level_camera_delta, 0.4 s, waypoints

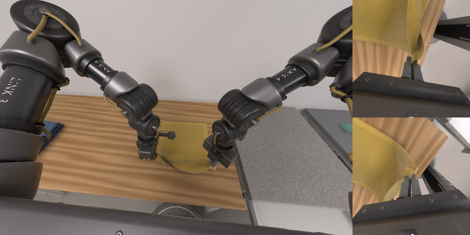R 154 490 187, -1 99 -10, 62 -7 -78, 4. L -101 491 215, -1 99 -10, -10 -10 -99, 3. Base. Head 5 48. Camera 827, 0 74 67, 100 0 0

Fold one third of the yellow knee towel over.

R500501499499500500497 L500500499499500500497 B500500500 E501500
